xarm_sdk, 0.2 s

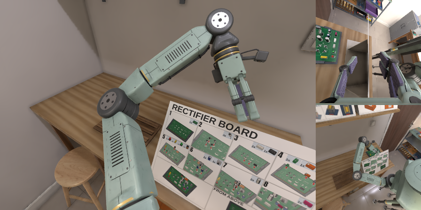R 523 -230 296, -64 -29 -71, -75 44 50, 60. Base. Camera 242 1 541, 78 1 -62, 1 -100 0
arm.set_servo_cartesian([522.7, -229.8, 295.9, 145.1, -30.1, -101.4])
arm.set_gripper_position(428)
base.move(0.0, 0.0, 0.0)

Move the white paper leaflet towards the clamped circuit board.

arm.set_servo_cartesian([530.5, -234.7, 311.9, 145.0, -30.1, -101.3])
arm.set_gripper_position(433)
base.move(-0.1, -0.2, 0.0)
